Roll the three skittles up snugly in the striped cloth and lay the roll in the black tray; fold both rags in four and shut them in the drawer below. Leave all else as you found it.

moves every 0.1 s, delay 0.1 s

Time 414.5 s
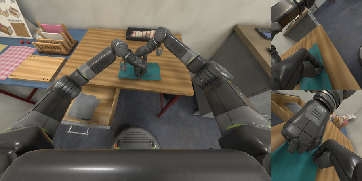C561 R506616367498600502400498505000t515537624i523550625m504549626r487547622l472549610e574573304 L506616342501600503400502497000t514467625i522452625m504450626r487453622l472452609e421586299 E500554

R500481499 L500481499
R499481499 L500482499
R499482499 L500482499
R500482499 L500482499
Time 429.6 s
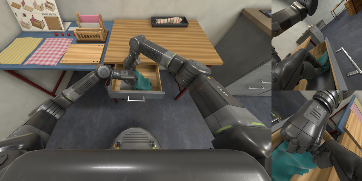C561 R492629360532594509406533494000t515537624i523550626m504549626r487547622l472549610e556573307 L495630335535593509408536486000t514466625i522452625m504450626r487453622l472452609e401601277 E500554

R488517499 L488516499498499500500
R492512499499499500500e486500499 L493511499
R496508499e491497500 L495508499
Re495496501
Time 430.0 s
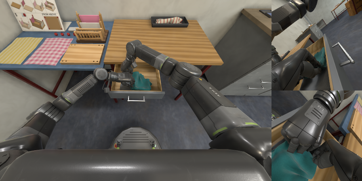C561 R488636360532594506406533492000t515537624i523550626m504549626r487547622l472549610e548574306 L491635334535593507408536484000t514466625i522452625m504450626r487453622l472452609e399602274 E500554

hold
hold
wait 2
L502499500
R502499499
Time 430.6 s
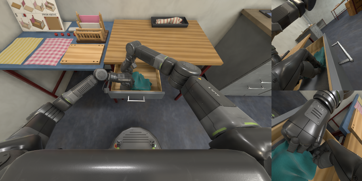C561 R487636360532594507406533492000t515537624i523550626m504549626r487547622l472549610e547574307 L490636335535593507408536484000t514466625i522452625m504450626r487453622l472452609e399602273 E500554

hold
hold
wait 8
R504494500 L504494499
R508489500500501501500 L508489499500501501500
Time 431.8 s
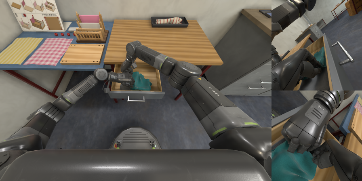C561 R488637360532594507406533492000t515537624i523550626m504549626r487547622l472549610e548574307 L491636335535593507408536484000t514466625i522452625m504450626r487453622l472452609e399602273 E500554

R514482500500502502500 L513482499500501502500
R518478499500502503500 L517478499500502503500
R521474499500502504500 L519474499500502504500
R523472499499502505500 L521472499499503505500
